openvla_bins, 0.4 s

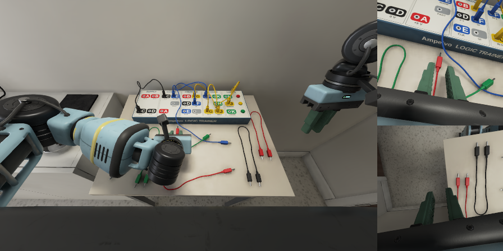R 351 7 376, 3 80 60, -100 8 -5, 22. L -46 31 494, 2 -25 97, 100 0 -2, 22. Base. Head 0 54. Camera 1264, 0 -59 -81

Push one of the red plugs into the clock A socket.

128 128 128 128 128 128 50 127 126 150 128 128 128 50 128 128 128 128 128
